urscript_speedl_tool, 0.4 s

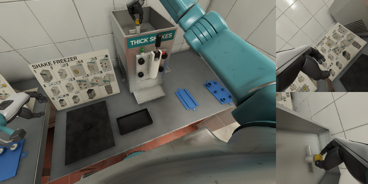R -1 230 625, 22 94 28, -78 -1 63, 10, tips 16 30 124, 16 65 125, 7 45 63. L -392 375 186, -6 95 31, 17 31 -93, 36, tips 16 -21 124, 24 -72 125, 6 -72 125. Base. Camera 1344, 0 82 57, 100 0 0

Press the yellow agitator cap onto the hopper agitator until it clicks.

speedl(in_tool([0.004, 0.000, 0.009, 0.00, 0.00, 0.00]), a=5) # right
rq_move(255) # right
set_thumb([0.000, 0.010, -0.005]) # right
set_index([0.001, -0.011, -0.005]) # right
set_middle([0.000, 0.000, 0.000]) # right
speedl(in_tool([0.000, 0.000, 0.000, 0.00, 0.00, 0.00]), a=5) # left
rq_move(160) # left
set_thumb([0.000, 0.000, 0.000]) # left
set_index([0.000, 0.000, 0.000]) # left
set_middle([0.000, 0.000, 0.000]) # left
set_base([0.000, 0.000, 0.000])
